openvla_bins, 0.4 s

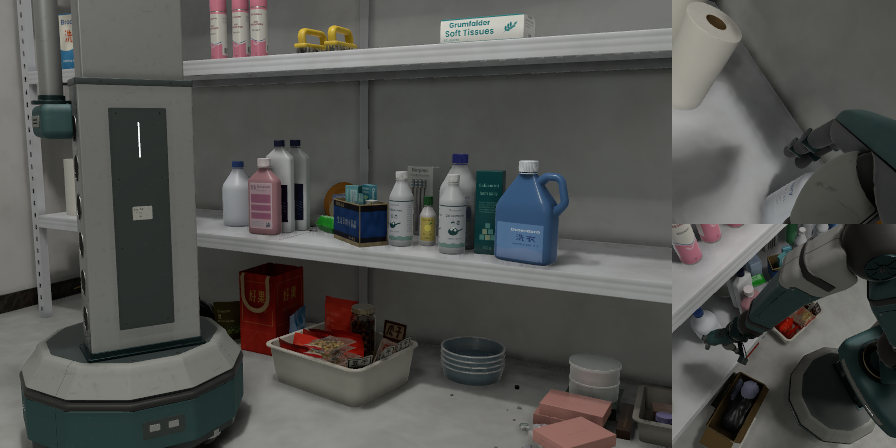R -542 -272 2218, -2 99 16, 12 -16 98, 96, tips 15 -12 123, 21 106 124, 4 106 125. Camera 807, 0 -99 -15

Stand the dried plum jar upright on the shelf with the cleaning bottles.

162 142 106 140 168 148 255 128 128 128 128 128 128 128 128 128
